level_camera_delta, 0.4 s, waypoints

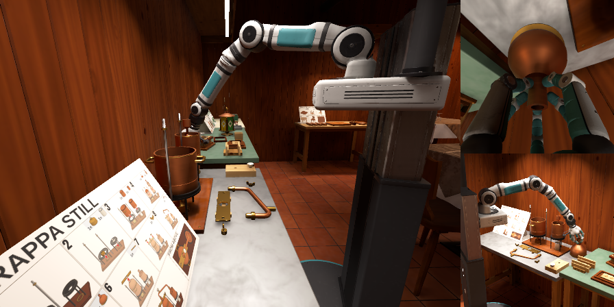R -246 287 1110, -37 91 20, -93 -34 -16, 35, tips 0 -24 147, 26 -8 146, 15 21 147, -16 22 147, -24 -8 147. Base. Camera 425, 0 26 96, 100 2 0

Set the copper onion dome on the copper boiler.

R499500500500500500489t500506498i491503497m494491497r506492497l510504497 B500500500
